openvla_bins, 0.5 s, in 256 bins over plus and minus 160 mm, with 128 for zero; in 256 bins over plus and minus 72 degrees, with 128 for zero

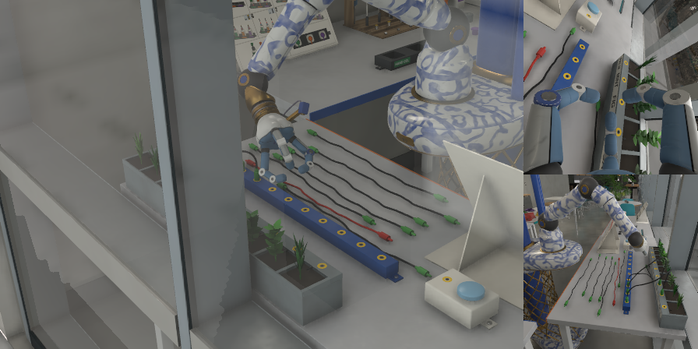R 67 -2 1798, 36 81 -46, -87 11 -48, 36, tips 0 -26 132, 23 13 132, -22 13 133. Base. Camera 1013, -5 -88 -47

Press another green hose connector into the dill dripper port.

144 141 98 139 119 127 64 128 128 128 128 128 128 128 128 128 128 128 128
